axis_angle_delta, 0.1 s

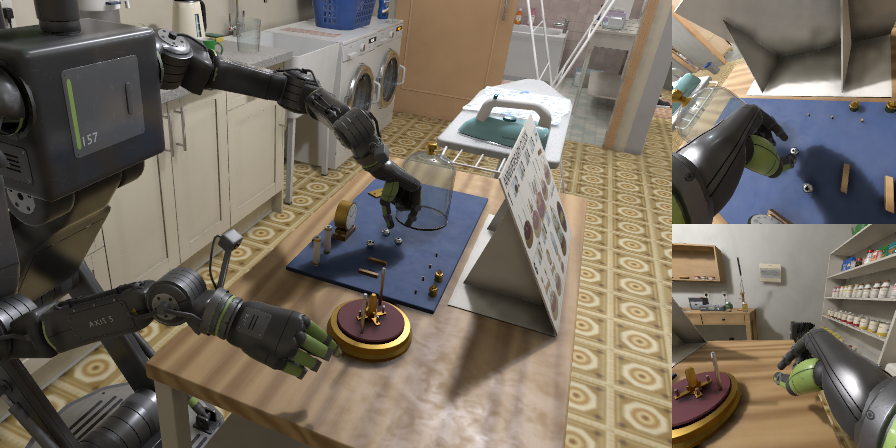R 589 -127 76, 58 50 -65, 82 -35 46, 0, tips 15 37 124, 16 57 126, 6 44 75, -10 40 66, -21 39 59. L 550 311 67, 8 -11 -99, -75 -66 1, 12, tips 15 -27 124, 15 -66 126, 6 -43 74, -10 -40 66, -22 -39 59. Base. Camera 814 -677 596, -34 81 -47, 91 41 6

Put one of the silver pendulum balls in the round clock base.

right position: 0.0 0.0 0.0; gripper: 0.0; thumb: 0.0 0.0 0.0; index: 0.0 0.0 0.0; middle: 0.0 0.0 0.0; ring: 0.0 0.1 0.0; little: 0.0 0.0 0.0
left position: -0.1 0.3 -2.0; rotation: 0.51 0.15 0.85 0.3; thumb: 0.0 0.0 0.0; index: 0.0 0.1 0.0; middle: 0.0 0.0 0.0; ring: 0.0 0.0 0.0; little: 0.0 0.0 -0.1
base: 0.0 0.0 0.0
